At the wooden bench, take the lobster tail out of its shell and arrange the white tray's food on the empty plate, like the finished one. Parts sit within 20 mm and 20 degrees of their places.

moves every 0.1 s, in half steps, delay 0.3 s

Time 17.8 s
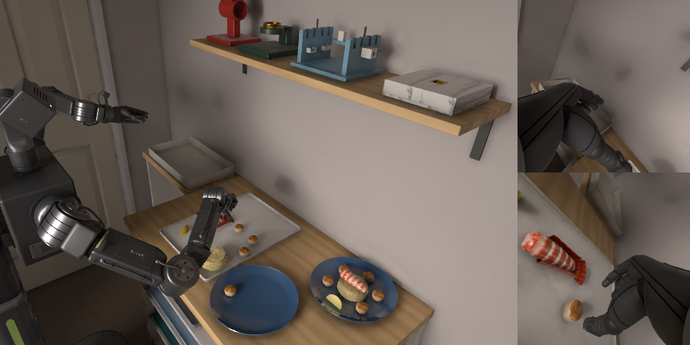C529 R482701534540590516482491598033t512508604i513571606m505537562r492534555l482532550e452680435 L399623575593536508512489401081t513510603i518411604m503411605r489410602l476412586e297611585

R529568511500500500500t500506500i500496500
R521554508i500496500
R514534504t500505500i500495500
Rt500504500i500495500
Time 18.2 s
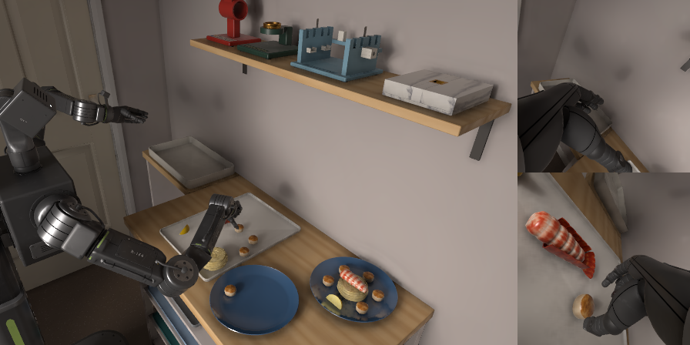C529 R486712536539591516481491598030t513510604i513569606m505537562r492534555l482532550e450683438 L399623575593536508513489401081t513510603i518411604m503411605r489410602l476412586e297611585

Rt500504500i500495500
Rt500504500i500495500
Rt500504500i500494500
Rt500501500i500498500
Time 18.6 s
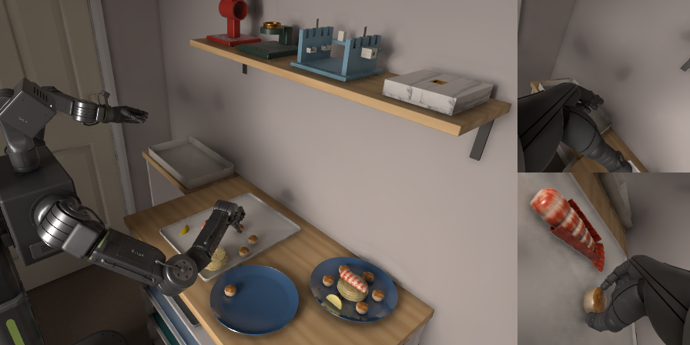C529 R488716537539591516481491598021t513516605i513563606m505537562r492534555l482532550e449684439 L399623575593536508512489401081t513510603i518411604m503411605r489410602l476412586e297611585

Rt500505499i500494499m500500499r500500499l500501499
Rt501506499m500500497r500500497l501500498
Rt501508499i501492499
Rm500500497l501500498
R499494499m500500497r500500498l500500498
R499474496r499500498
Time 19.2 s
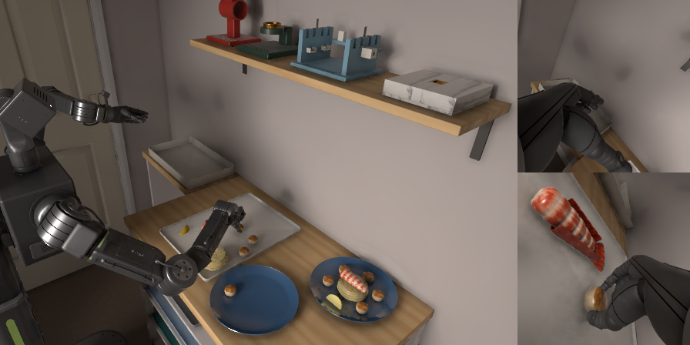C529 R488716537539591516481491598019t513517604i512561606m505537560r492534554l482533549e449684439 L399623575593536508512489401081t513510603i518411604m503411605r489410602l476412586e297611585

R499448490500502500500i500493498m500500498l500500498
R505420466500514500500
R509406438500528500500t500506499r500501499l500501499
R515412406500540500500
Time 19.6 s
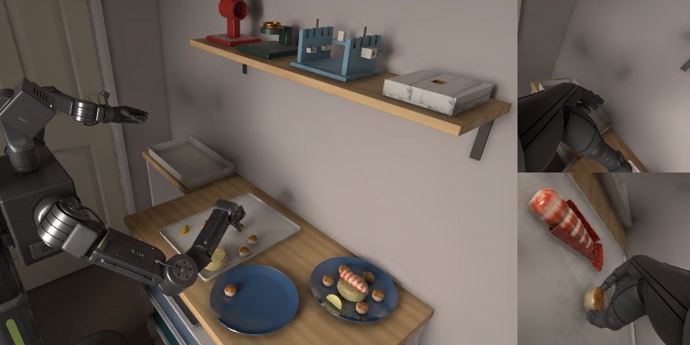C529 R488714537539591516482491598018t513518605i513560606m505537557r492534551l482533546e450683439 L399623575593536508512489401081t513510603i518411604m503411605r489410602l476412586e297611585

R519428383500546500500
R524448368500548500500
R524464360499548501500
R526478355497548500500
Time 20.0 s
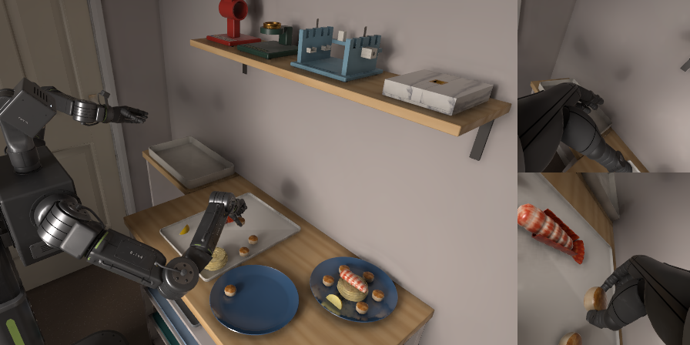C529 R490700525541591509499491600018t513518605i512560605m505537556r492534550l482534545e452679429 L399623575593536508512489401081t513510603i518411604m503411605r489410602l476412586e297611585

R524490354497548500500
R524502354499548499500
R526512355499550499500
R524526362500550500500
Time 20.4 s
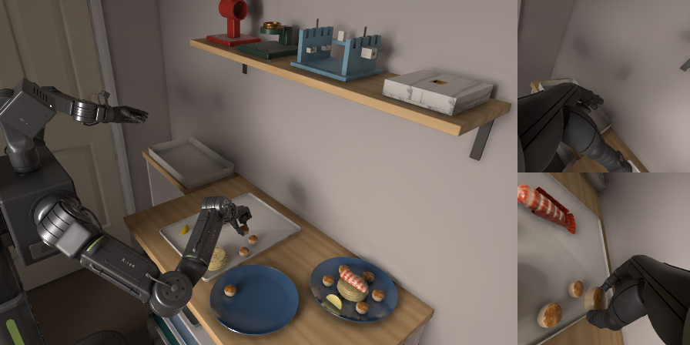C529 R495696502542591498524491597018t513518605i512560605m505537556r492535550l482534545e450675412 L399623575593536508512489401081t513510603i518411604m503411605r489410602l476412586e297611585

R522538375499550501500t499507498r500501499
R518550403499544501500
R512552433497536500500
R506540462499524499500
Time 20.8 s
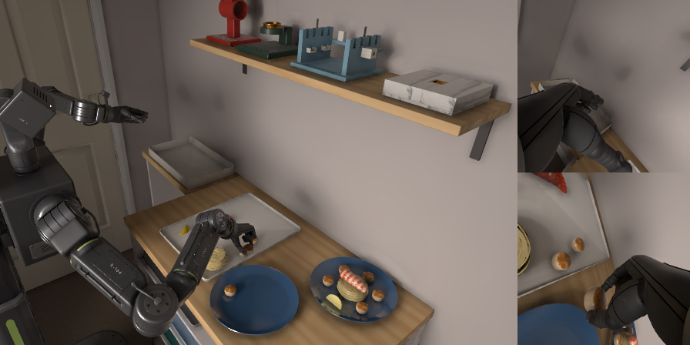C529 R499699480540591487549491586018t513518605i512560605m505537556r492535550l482534545e445669396 L399623575593536508512489401081t513510603i518411604m503411605r489410602l476412586e297611585

R501522480499514499500
R499508493
hold
hold
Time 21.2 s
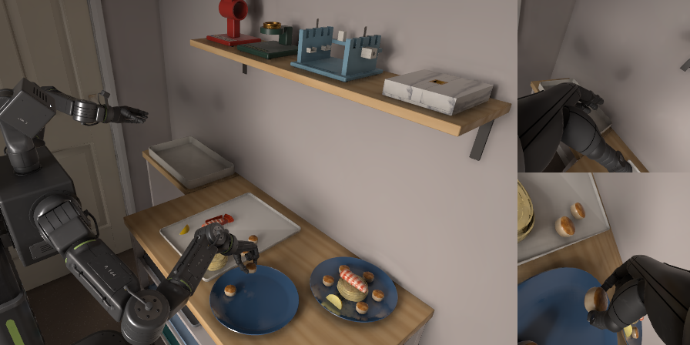C529 R501706472537591480562491578018t512518604i512560605m505537556r492535549l482534545e442669392 L399623575593536508512489401081t513510603i518411604m503411605r489410602l476412586e298611585

hold
R497514500
R497528500
R497540500
R497542500
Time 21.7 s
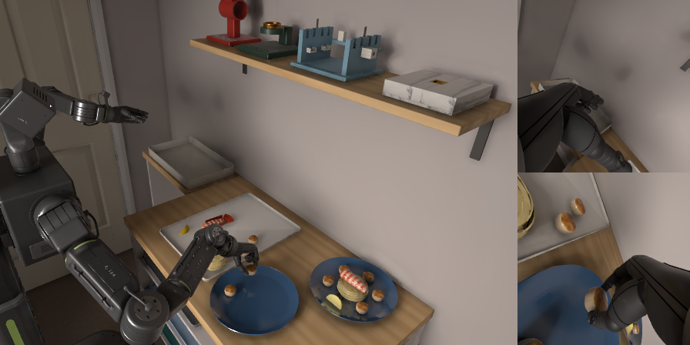C529 R501706471537591480563491577018t512518604i512560605m505537556r492535549l482534545e442669392 L399623575593536508512489401081t513510603i518411604m503411605r489410602l476412586e298611585

R499538499
R497530500t500505500i501495500
R497518500t500502500i500498500
R497510500t500499500i500501500
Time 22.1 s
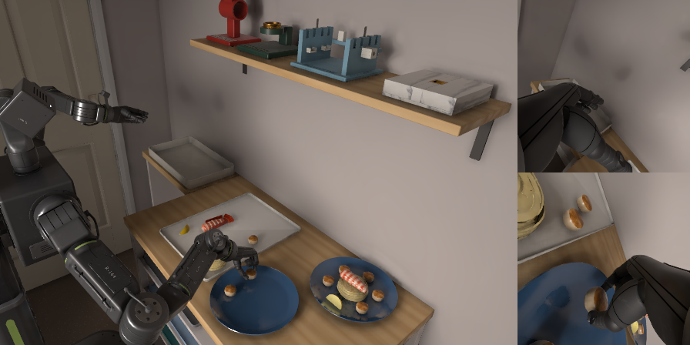C529 R501712471537591480563491577018t512518604i512560605m505537556r492535549l482534545e441672393 L399623575593536508512489401081t513510603i518411604m503411605r489410602l476412586e298611585

Rt500499500
Rt500498500i500502500
Rt500498500i500502500
R499498499t500496500i500505500m500500501r500500501l500500501
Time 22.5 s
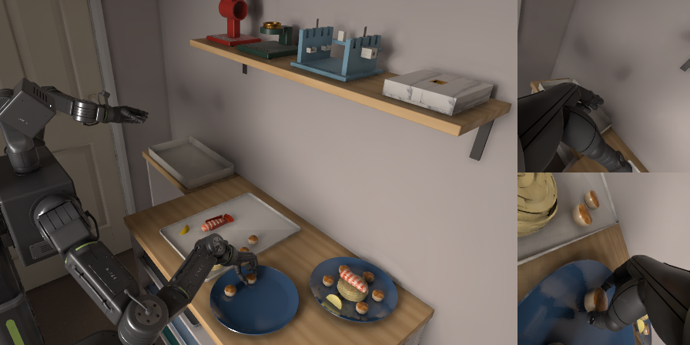C529 R500716472537591480563491577020t512516604i512561605m505537556r492535549l482534545e441673393 L399623575593536508512489401081t513510603i518411604m503411605r489410602l476412586e298611585

Rm500500503r500498502l500499502
Rt501497500m500500505r500499504
Rr500499504l501499502
Rm500500503r500500504
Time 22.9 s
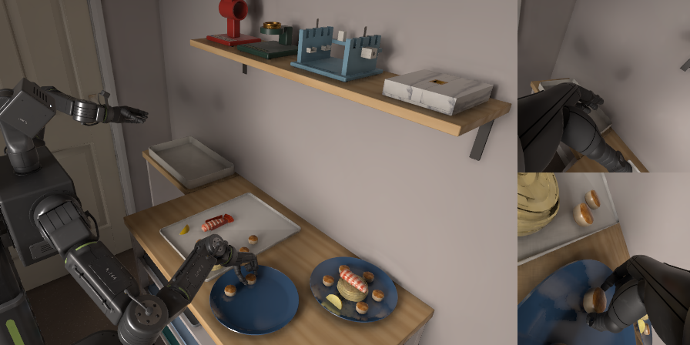C529 R500716472537591480563491577024t512514604i512565605m505537557r492535550l482534546e441673393 L399623575593536508512489401081t513510603i518411604m503411605r489410602l476412586e298611585

Rr500500502l500500501
Rm500500501l500500501
Rl500500501
Rl500500501
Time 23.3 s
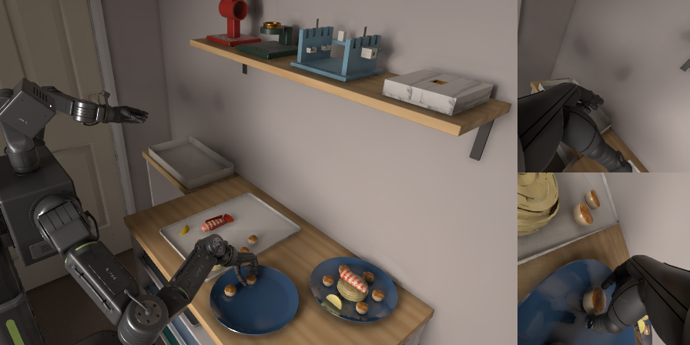C529 R500716471537591480563491577027t513511604i512567605m505536562r492534555l482532549e441673393 L399623575593536508512489401081t513510603i518411604m503411605r489410602l476412586e298611585

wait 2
R499496499 L497496500
R499488499e503484500 L497490500e500490500
R499476499e503474500 L497478500e500478500
R497464500e503460500 L499464499e501464501
R497450500e501452501 L497450497e503454500
R497438500e503444500 L497438497e501444499
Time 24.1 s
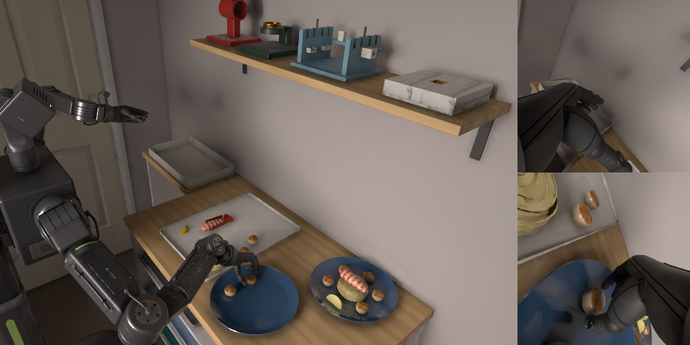C529 R500714471537591480563491577027t513511604i512567605m505536562r492534555l482532549e441671393 L399622575593536508512489401081t513510603i518411604m503411605r489410602l476412586e297610585

R499432499e503442500 L497434500e501442499
R499434499e501442501 L497436500e500442500
R499436499e501442501 L497436500e500442500
R497438500e501442501 L497438500e500442500
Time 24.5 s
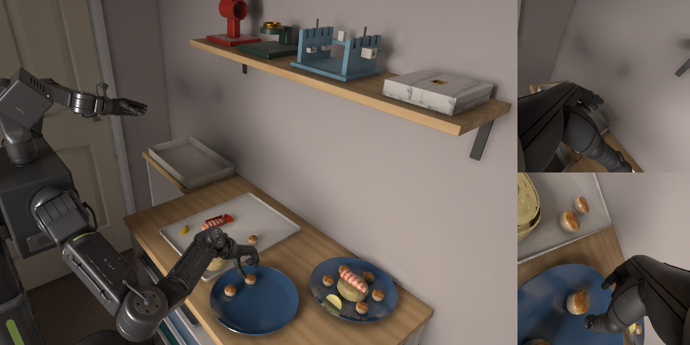C529 R500706471537590480563491577027t513511604i512567605m505536562r492534555l482532549e441663393 L399613575593536508513489401081t513510603i518411604m503411605r489410602l476412586e297602584

R497442500e501444501 L497442500e500442500
R497442500e501444501 L499442499e501442501
R499442499e501444501 L499442499e501442501
R499444499e500446503 L497444497e501444501
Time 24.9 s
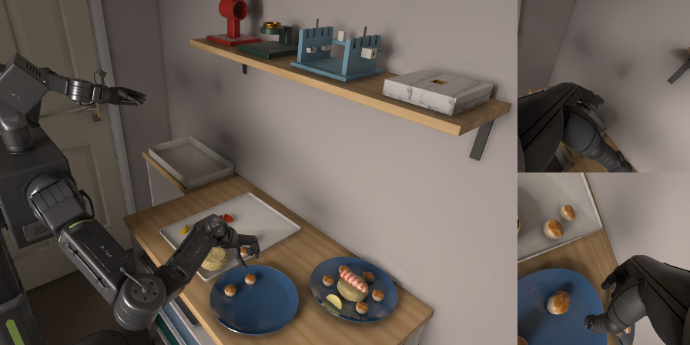C529 R500696471537591480563491577027t513511604i512567605m505536562r492534555l482532549e441654393 L399603575593536508512489401081t513510603i518411604m503411605r489410602l476412586e297592584

R499442499e500446503 L496442498e500444500
R497444500e500446503 L496446498e500444500
R497442500e500446503 L497444500e500444500
R497444500e501446501 L497444500e501444501
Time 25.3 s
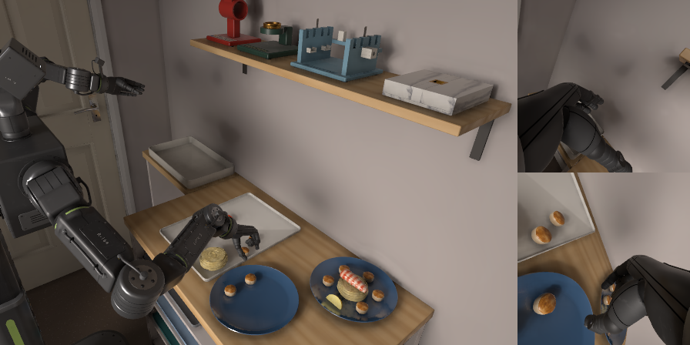C529 R500687471537591480563491577027t513511604i512567605m505536562r492534555l482532549e441645393 L399595575593536508512489401081t513510603i518411604m503411605r489410602l476412586e297583584

R497442500e501444501 L497440500e501444501
R499440499e501444501 L497440500e501442501
R499440499e501444501 L497442500e501442501
R499440499e501444501 L499442499e501442501
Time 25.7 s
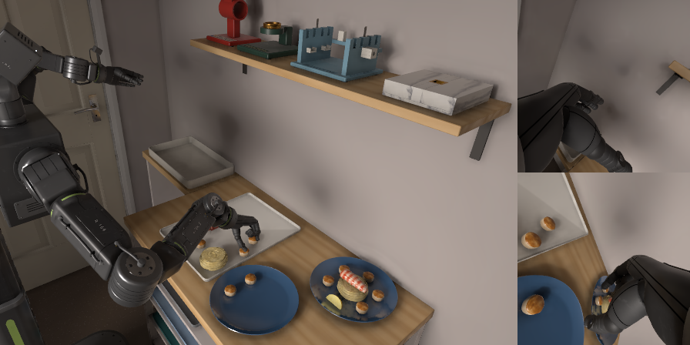C529 R500678471537591480563491577027t513511604i512567605m505536562r492534555l482532549e441636393 L399586575593536508512489401081t513510603i518411604m503411605r489410602l476412586e297575584

R497444500e501446501 L497444497e501444501
R497448500e500448503 L497448497e501446501
R497456500e498452504 L497456500e501448501
R499468499e498464504 L497468500e501460501
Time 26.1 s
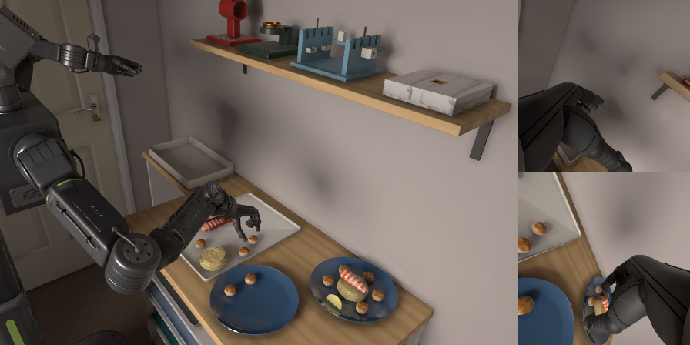C529 R500669471537591480563491577027t513511604i512567605m505536562r492534555l482532549e441627393 L399577575593536508512489401081t513510603i518411604m503411605r489410602l476412586e297566584

hold
hold
hold
hold
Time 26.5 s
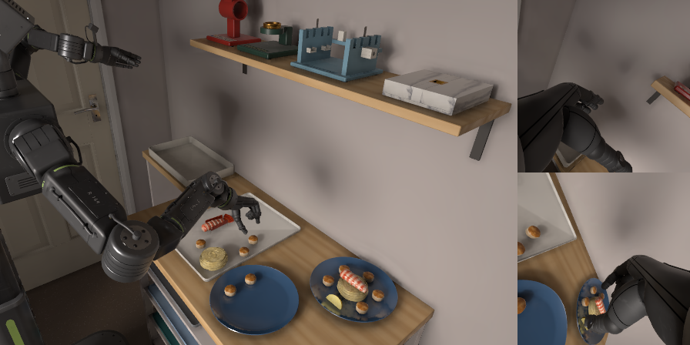C529 R500664471537591480563491577027t513511604i512567605m505536562r492534555l482532549e441620393 L399571575593536508512489401081t513510603i518411604m503411605r489410602l476412586e298559585

R485502508501486501500t500497500i500503500
R468512518501472501500i500504500
R443526533501460501500t500497500
R424538547501456501500
R408546559503454503500
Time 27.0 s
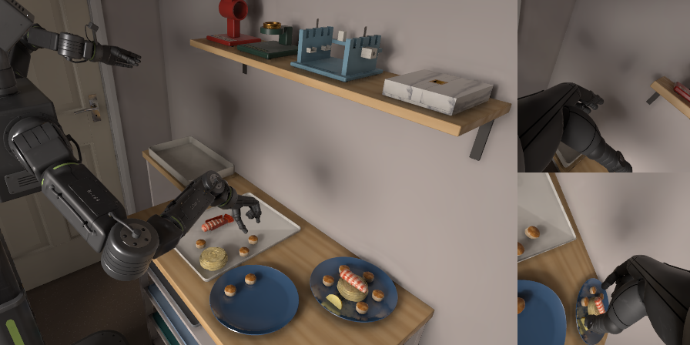C529 R500664472538591481561491579029t512510604i512568605m505536562r492534555l482532549e441619392 L399571575593536508513489401081t513510603i518411604m503411605r489410602l476412586e297558585

R400552566501454504500
R396556570501456504500
R394558571501458504500
R394560571503458503500
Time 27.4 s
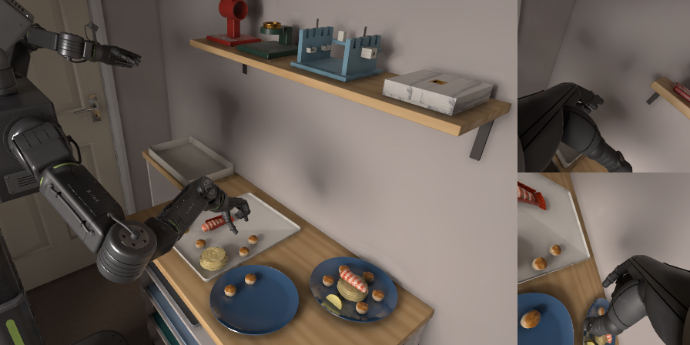C529 R488670480540591491541491591032t512508604i512570605m505536562r492534555l482532549e439622392 L399571575593536508513489401081t513510603i518411604m503411605r489410602l476412586e297558585

R394560571503458503500
R396562570501458501500
R399564570500458503500
R402568570500458503500
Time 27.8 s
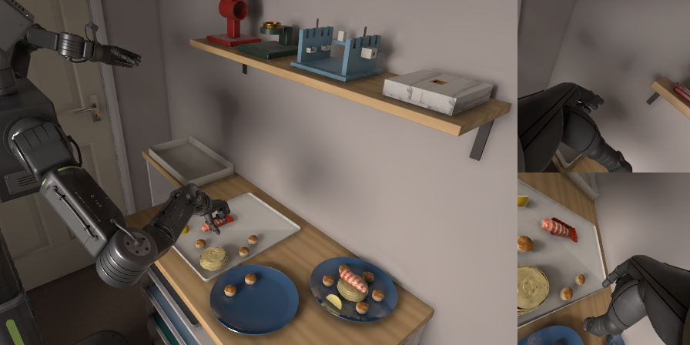C529 R472680491540592500519492598032t512508604i512570605m505536562r492534555l482532549e437630397 L399571575593536508513489401081t513510603i518411604m503411605r489410602l476412586e298558585

R410570568501458504500
R428566557501464504500
R450558543501472501500
R472540525
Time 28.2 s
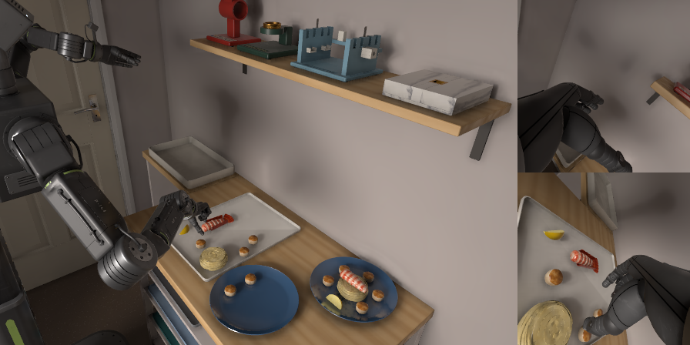C529 R457690503537592509496492600032t512508604i512570605m505536562r492534555l482532549e435638404 L399571575593536508513489401081t513510603i518411604m503411605r489410602l476412586e298558585

hold
hold
hold
hold
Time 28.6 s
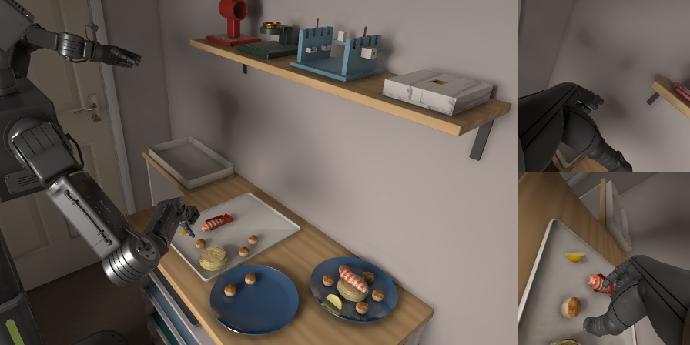C529 R449699510535593515482491598032t512508604i512570605m505536562r492534555l482532549e434642409 L399571575593536508513489401081t513510603i518411604m503411605r489410602l476412586e297558585

R499498499
hold
R504512502
R512536505
R522560510
R528574513
